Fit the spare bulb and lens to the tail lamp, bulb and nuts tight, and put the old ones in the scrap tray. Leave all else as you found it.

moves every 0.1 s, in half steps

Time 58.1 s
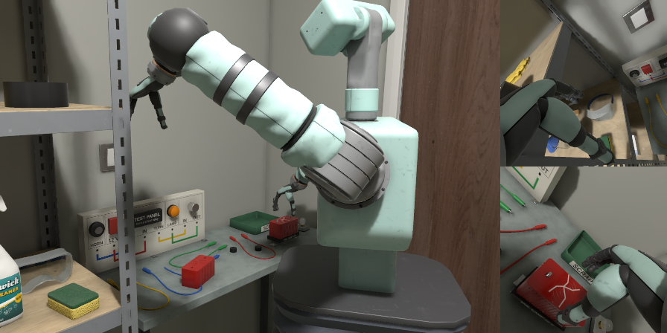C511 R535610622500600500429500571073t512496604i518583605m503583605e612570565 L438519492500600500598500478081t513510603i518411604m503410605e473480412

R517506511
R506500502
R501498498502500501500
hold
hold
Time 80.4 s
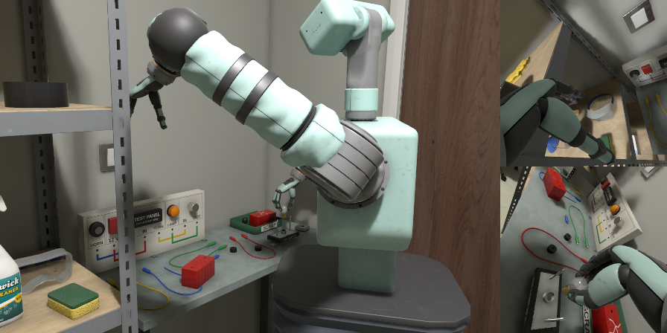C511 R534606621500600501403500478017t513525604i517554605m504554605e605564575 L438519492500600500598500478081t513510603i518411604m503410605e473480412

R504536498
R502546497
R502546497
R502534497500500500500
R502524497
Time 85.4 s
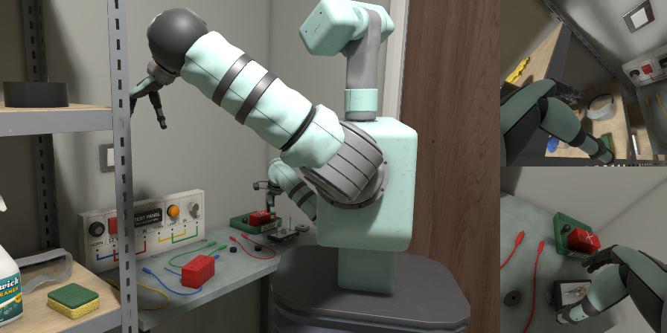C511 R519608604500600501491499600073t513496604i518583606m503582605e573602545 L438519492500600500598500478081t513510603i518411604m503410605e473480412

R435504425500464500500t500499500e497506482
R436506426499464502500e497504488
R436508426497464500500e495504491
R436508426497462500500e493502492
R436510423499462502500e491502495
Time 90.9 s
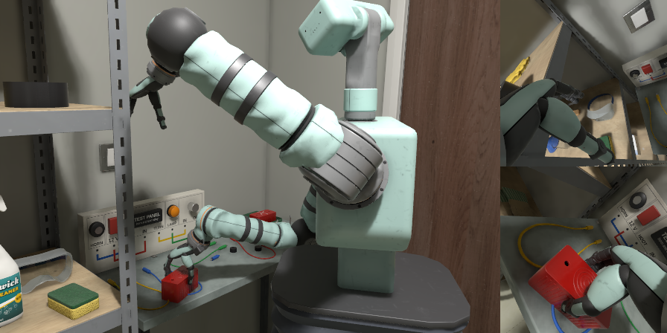C511 R453629519500600500408500538049t513509604i518570605m503571605e542601538 L438519492500600500598500478081t513510603i518411604m503410605e473480412

Rt500520498i500488499m500492499
Rt500516498i500490499m500494499
Rt500514499i500492500
R501494498t500511500i499494500m500495500
R501478498t501515498i499492499m500494499
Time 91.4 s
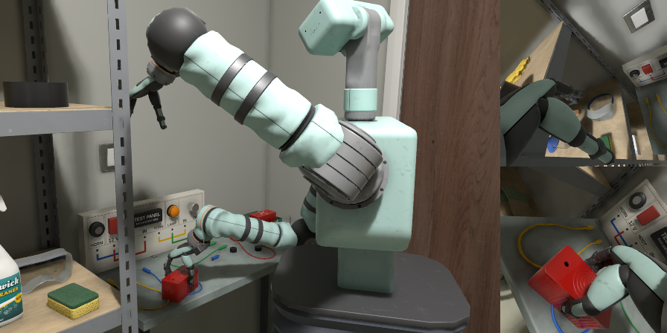C511 R453628519500600500408500538050t513507605i518571606m503571605e542601538 L438519492500600500598500478081t513510603i518411604m503410605e473480412

R504462501t501523497i499487499m500492499
R513458510500502500500t502526495i500484498m501490498
R521464522t501526495e508500509
R537470540502504501500e527502521
R551474561502508501500i499483498e544504528
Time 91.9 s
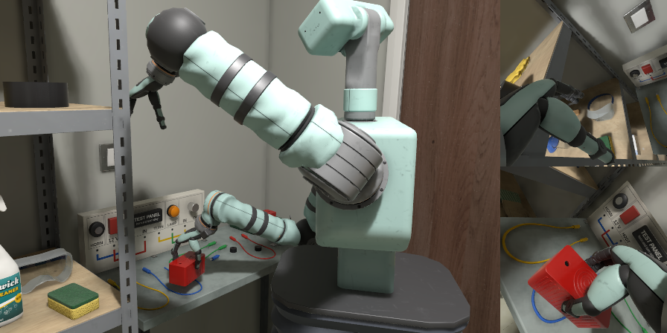C511 R459619526499600500409499541049t513509604i518570605m504571605e545602539 L438519492500600500598500478081t513510603i518411604m503410605e473480412

R562478573501508498500e555502531
R567478576501508498500t501523496i499485498e559498532
R566478578500510500500t501520497i500487499m500491499e561494533
R566478578500510500500t501518498i500489499m500493499
R567476576501508498500t501516498i500490499
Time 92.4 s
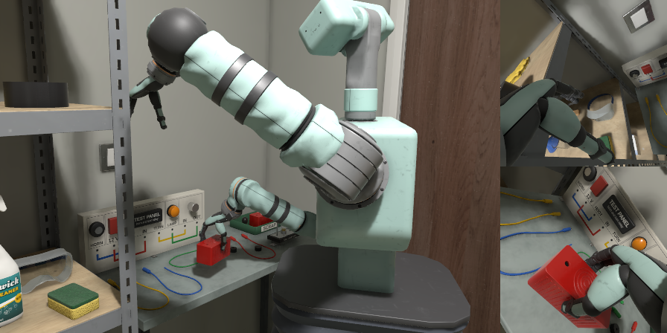C511 R476613548499600500412499548050t512508604i518570605m504571605e562601549 L438519492500600500598500478081t513510603i518411604m503410605e473480412

R567476576501508498500t501515498i500491499
R566476578501508498500t501517498i500490499
R566476578501510498500t501521498i500488499m500492499
R567476576500510500500t502524496i499485498m500490498
R567476576500508500500t502526495i499484498
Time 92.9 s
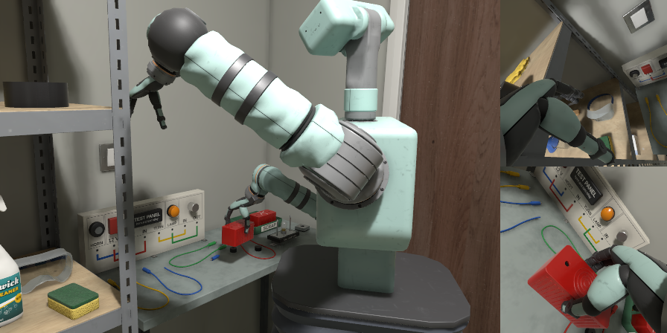C511 R494608570500600499416500555049t513508605i518570605m504571605e579595557 L438519492500600500598500478081t513510603i518411604m503410605e473480412

R565476575503508500500t502526495
R565476575503510500500
R565476575501510498500t502524496i500485498
R564476577501508498500t501521497i500487499m500491499
R564480577500508500500t501518498i500489499m500493499
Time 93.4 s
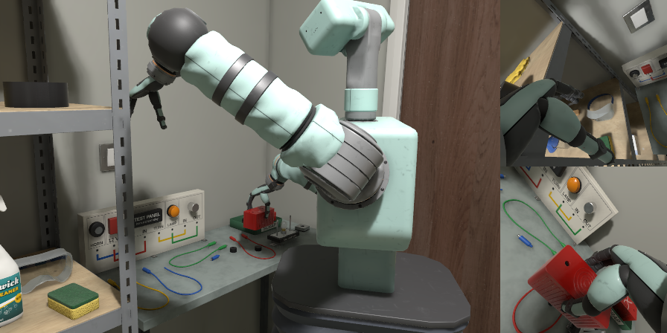C511 R511602592500600500421500561049t513508605i518570605m504571605e595586562 L438519492500600500598500478081t513510603i518411604m503410605e473480412

R567482576500510500500t500515498i500491499m500494499
R567486576503510500500t500513499i500492500
R567490576503510500500t500515499
R565496575501508498500t501520497i499488499m500492498e521488496
R560500569501508498500t502525496i499485498m500490498e512494497
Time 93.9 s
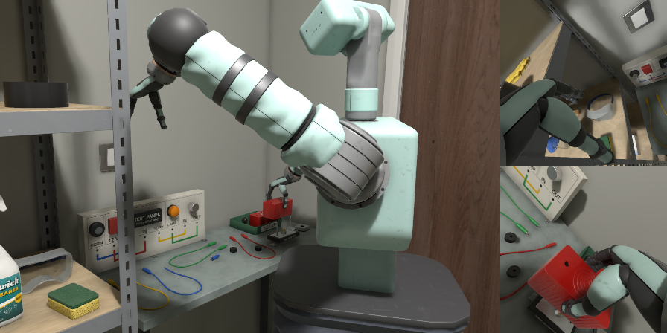C511 R528600614500600500426500568050t513508605i518570605m503570605e605580562 L438519492500600500598500478081t513510603i518411604m503410605e473480412

R546504552t502526495i499484498
R531504535502504501500t502527495
R516500515502504501500
R506498502501502498500
Rt501524495i500485498
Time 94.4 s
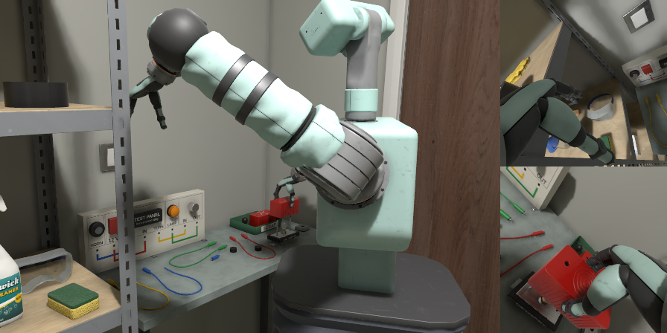C511 R534602621500600500428500570049t513508605i518570605m503570605e606579562 L438519492500600500598500478081t513510603i518411604m503410605e473480412

Rt501522497i500487499m500491499
Rt501520497i500488499m500492499
Rt501517498i500490499m500493499
R501496496t500515498i500491499m500494499
Rt500514499i500492500
Rt500516498i500491499
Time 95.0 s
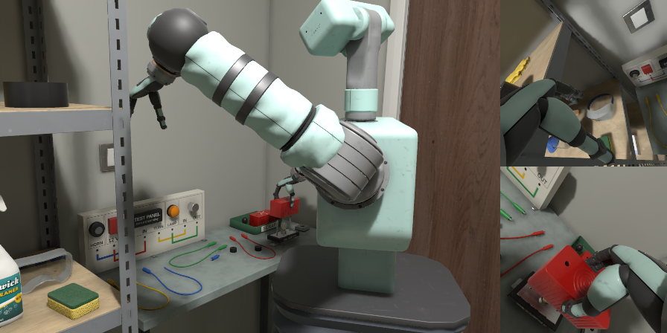C511 R534602621500600500428500570050t513508604i518570605m503570605e606579562 L438519492500600500598500478081t513510603i518411604m503410605e473480412

Rt501521498i500488499m500492499
Rt501526496i499485498m500490498
Rt502527495i499484498
R500506497i499483498m500489498
R498522496
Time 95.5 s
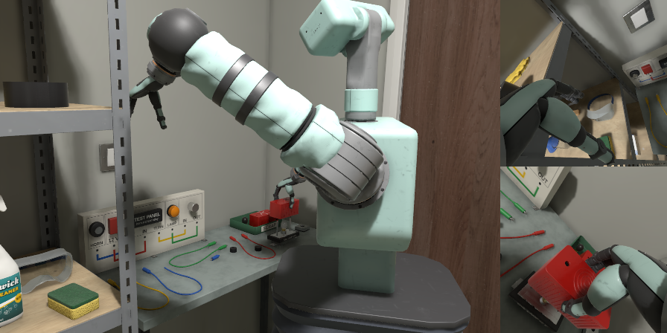C511 R534603621500600500428500570049t513508605i518570605m503570605e606579562 L438519492500600500598500478081t513510603i518411604m503410605e473480412

R500538497500498500500
R502550497t501525495i500484498m501490498
R502552497t501522496i500486498m501491498
R501542498t500519498i500488499m500492499e486524479
R500530497t500516498i500490499m500493499
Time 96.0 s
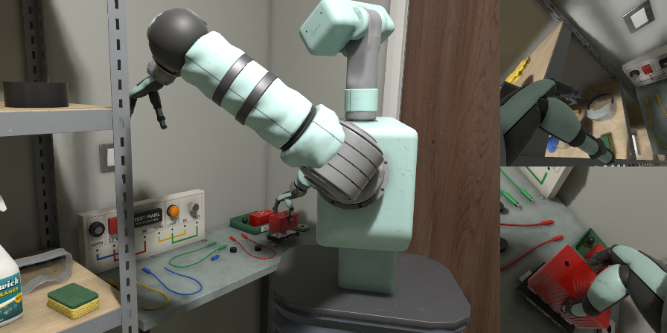C511 R533616621500600500428500569049t513508604i518570605m503570605e603585556 L438519492500600500598500478081t513510603i518411604m503410605e473480412

R501520496t500514499i500492500m500494499
R502516497t501513499i500493500
R501514498t501515499i500492500
R501510498t501523497i499487499m500491499
Rt502527495i499484498m500490498
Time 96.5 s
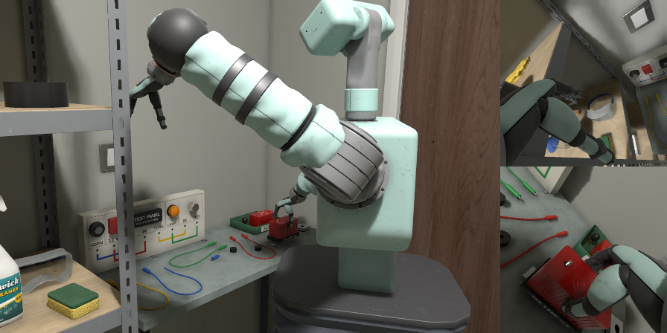C511 R533621621500600500428500569049t513508605i518570606m503570605e602587554 L438519492500600500598500478081t513510603i518411604m503410605e473480412

Rt502528495
hold
Ri500484498
R502498497t501514498i500492499m500495499
Rt500500499i499500500m500499500
Rt500499500i500501500m500501500
Rt500499500i500502500m500502500
Rt500499500i500502500m500503500
Rt500498500i500503500m500503500
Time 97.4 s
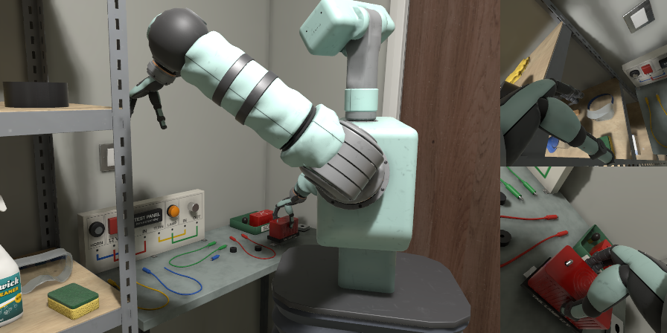C511 R534621620500600500428500569054t513505604i518572606m503572605e602587554 L438519492500600500598500478081t513510603i518411604m503410605e473480412

Rt500493500i500507500m500506500
Rt500494500i500506500
Rt500496500
Rt500499500
R501486498
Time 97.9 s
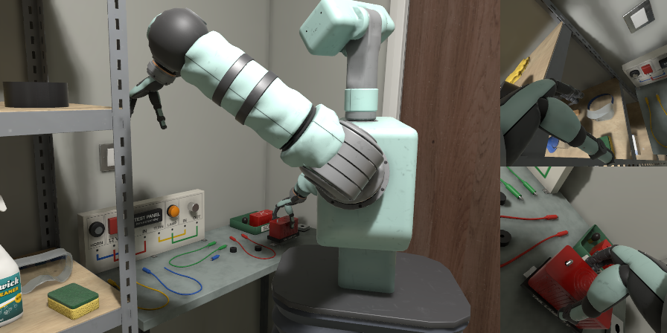C511 R534621620500600500428500569066t512499604i518579606m503578605e602587554 L438519492500600500598500478081t513510603i518411604m503410605e473480412

R501468498
R498456496500502500500
R496450492
R487452484500508500500t500507500i500496500m500494500
R472458470500516500500t500513500i500490500m500489500
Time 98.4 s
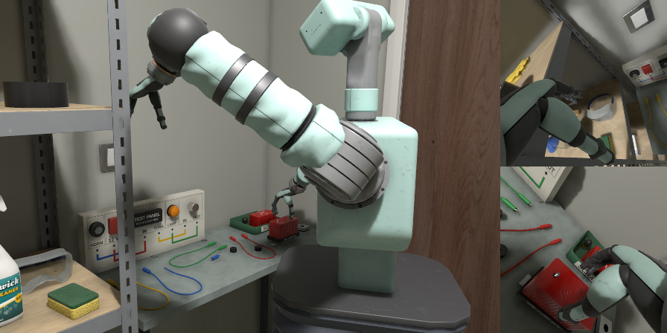C511 R532611619500600500430500571064t513500604i518578606m503577605e604584558 L438519492500600500598500478081t513510603i518411604m503410605e473480412

R458472456500524500500t500513500i500489500m500488500e471520498
R447488448500530500500t500512500i500490500m500488500
R446508446500532500500t500504500i500491500m500495500
R450530450500530500500t500503500i500495500m500495500
R457548455500524503500t500503500i500496500
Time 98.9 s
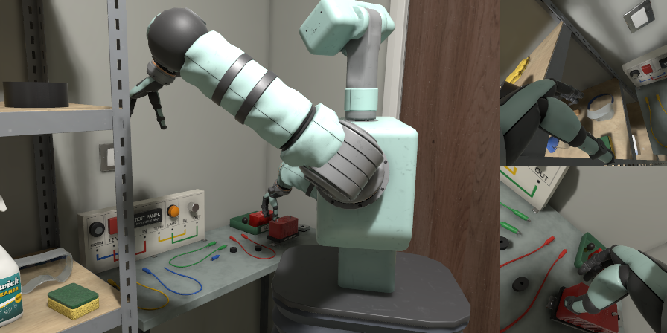C511 R519611606500600500451500587036t513514604i517563606m503563605e592592554 L438519492500600500598500478081t513510603i518411604m503410605e473480412

R463562463500520503500t500499500m500499500
R474560472500516500500t501506499i500494499m500498499
R483548479500510500500t500501500i500499500m501500500
R492528488500506500500t500507499i500496499m500497499
R498510493t500500501i500502500m500500501
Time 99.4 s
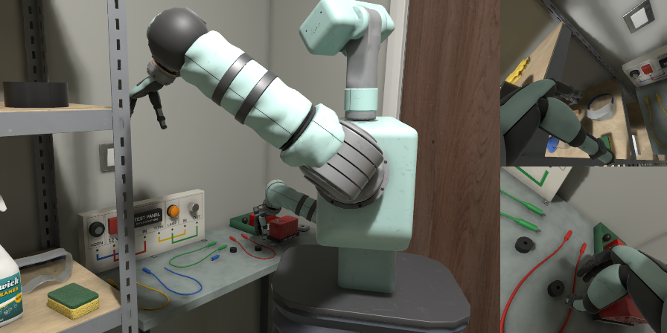C511 R512626600500600500463500593029t513518604i517559605m504561605e586599546 L438519492500600500598500478081t513510603i518411604m503410605e473480412

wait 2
Rt500499500m500501500
hold
R501498498
R497508498
R491520495
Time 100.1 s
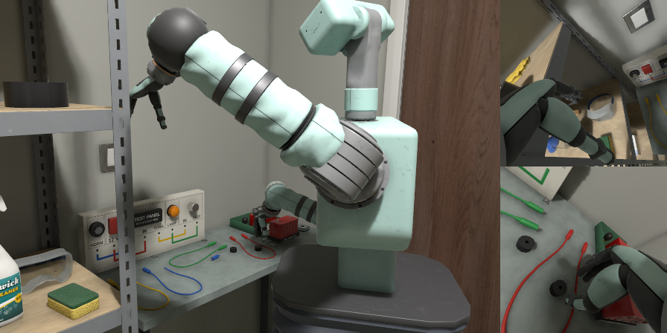C511 R512627599500600500463500593031t513518605i517561605m503561605e586599545 L438519492500600500598500478081t513510603i518411604m503410605e473480412

R489528494
R491532493t500503500i500498500m500497500
R495528493t500505500i500492500m500491500
R500520497t500505500i500490500m500494500
R501510498t500505500i500495500m500494500
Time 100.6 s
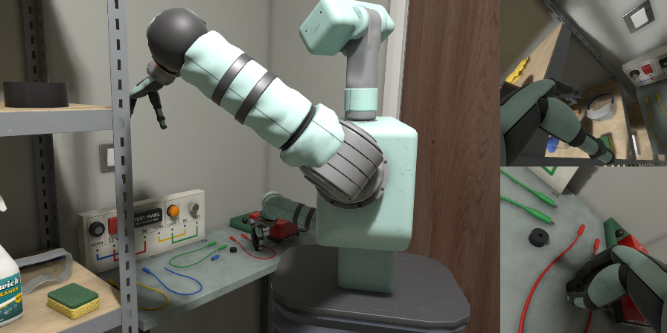C511 R509635598500600500463500593021t513521605i518555605m503555606e585600544 L438519492500600500598500478081t513510603i518411604m503410605e473480412

Rt500501500i500499500
Rt500505499i500498499m500498499
Rt501510497i500495498m500497498
Rt501509498
Rt501509498i500494499
R501494498t500508498m501496499
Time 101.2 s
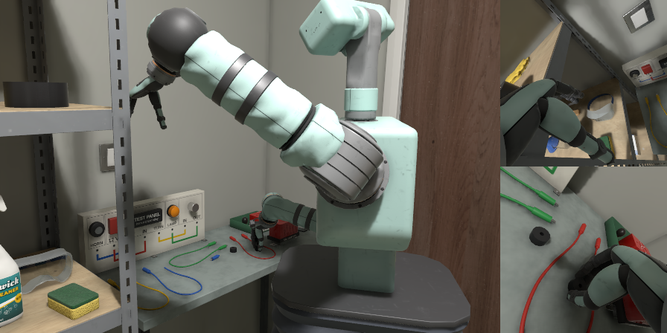C511 R509636598500600500463500593018t513523604i518554605m503554605e585600544 L438519492500600500598500478081t513510603i518411604m503410605e473480412

R503478500e503496510
R504458501500496500500
R512440507500488500500
R523428516500478500500
R531420522500472500500
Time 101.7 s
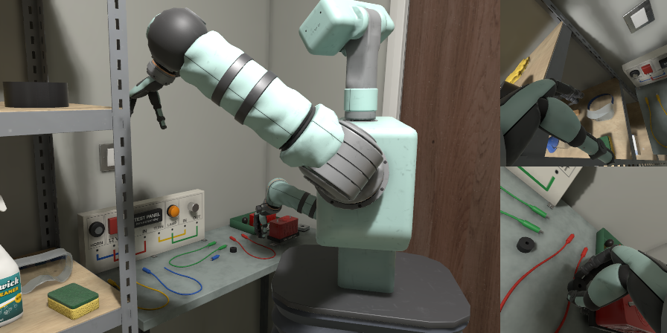C511 R513622601500600500452500588018t513522604i518553606m504554605e589597549 L438519492500600500598500478081t513510603i518411604m503410605e473480412

R534416527500468500500t501510498i499494498
R539426534500462500500t501512497
R543442537500456500500t502513497i499493498m500496499
R550464540500450500500
R555482544500446500500
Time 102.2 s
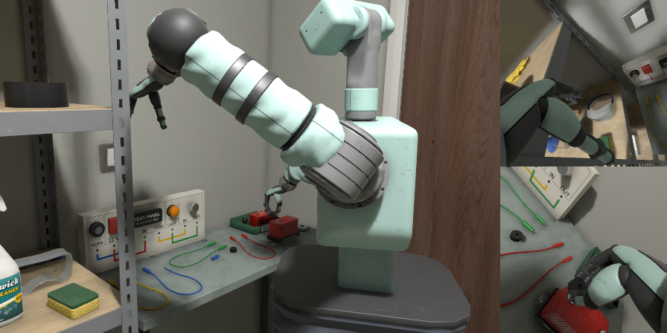C511 R524608612501600500421500562018t513523604i518554606m504554606e603582561 L438519492500600500598500478081t513510603i518411604m503410605e473480412

R557492548500444500500t501512497i500492497m500495498e533458519
R557494548500444500500e516468518
R555496546500446500500e504472524
R550496543500450500500
R539496531502460501500
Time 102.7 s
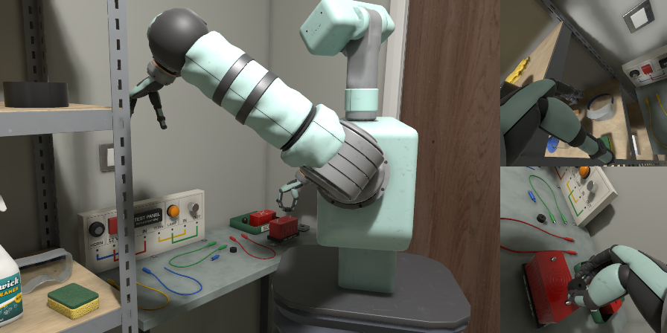C511 R538607626500600500401500517017t513523605i518553605m503554605e607572567 L438519492500600500598500478081t513510603i518411604m503410605e473480412

R527494521502472501500
R514494508500486500500
R504496501501496498500
hold
hold
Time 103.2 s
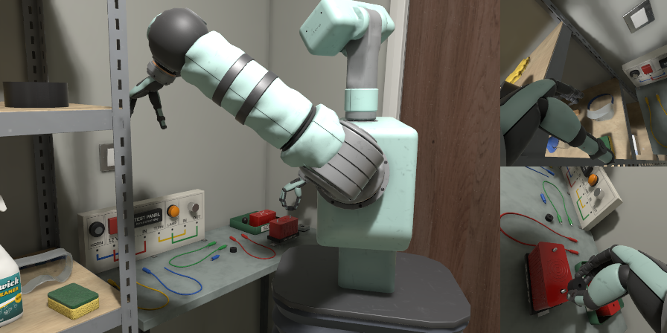C511 R541607628500600500400500507017t513523605i518553605m503554605e606570570 L438519492500600500598500478081t513510603i518411604m503410605e473480412

R501510496
R502522494
R502522494
R501516496
R501514498
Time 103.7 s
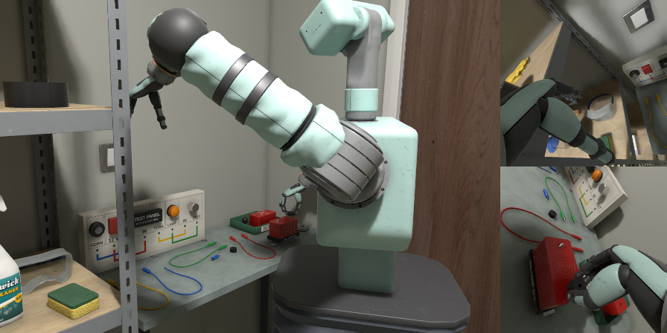C511 R541613627500600500400500508017t513523605i518553605m503554605e605573568 L438519492500600500598500478081t513510603i518411604m503410605e473480412

R501512498
hold
hold
hold
R501500498500544500500
R501500498500590500500e523526455
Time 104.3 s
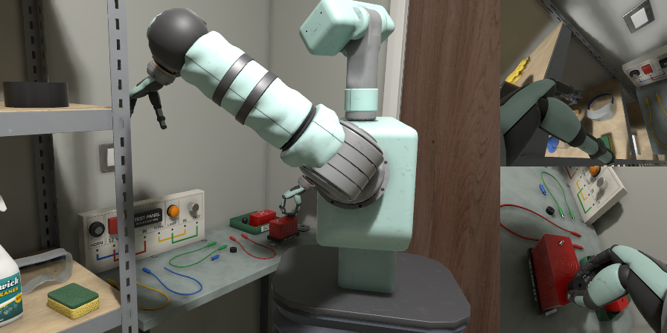C511 R541614628500600500402500521017t513523605i518553605m503553605e606574566 L438519492500600500598500478081t513510603i518411604m503410605e473480412

R501498496500608500500
R500498497502602501500t501509498i499494499m500497499e496538461
R501498498502564504500t501503499i500498499m500498499
R501498498500524503500t501499500i500501500m500499500
R501498498t501498500m500501500
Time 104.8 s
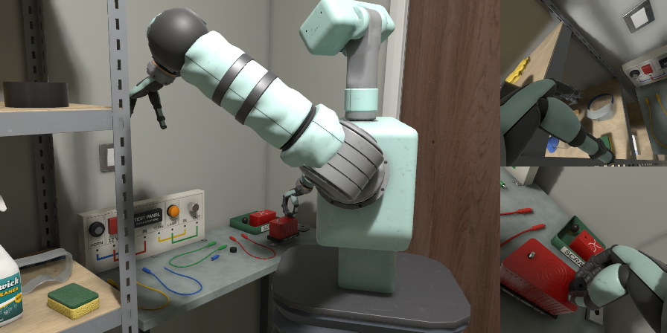C511 R540614627499600500437500578019t512522604i519554605m503555605e607581558 L438519492500600500598500478081t513510603i518411604m503410605e473480412

Rt501498500i500502500m500502500
Rt501498500i500503500m500502500
Rt501495500i500506500m500506500
Rt500497500m500505500
hold
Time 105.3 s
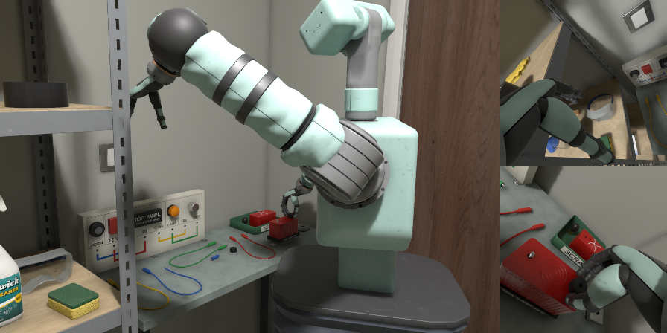C511 R540614628500600500437500578030t513518604i519560605m503560605e607581558 L438519492500600500598500478081t513510603i518411604m503410605e473480412

Ri499501500
R501496498501492498500
R502498497501454498500
R504498495500414500500e513462531
R502496497499396502500e493464543
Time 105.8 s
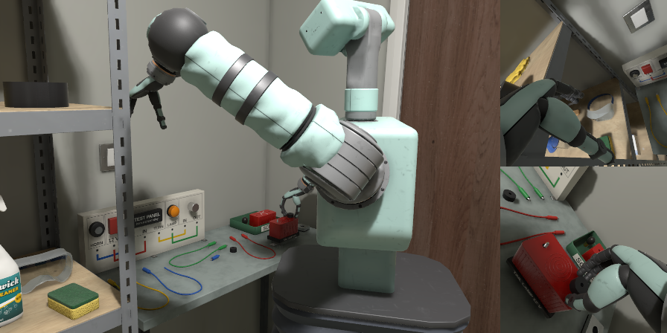C511 R541615627501600500410501544031t513517604i518561605m503561605e609577562 L438519492500600500598500478081t513510603i518411604m503410605e473480412

R501494496499400502500
R501490480500436503500
R503490464502478501500
R514494473
R521494493500500500500
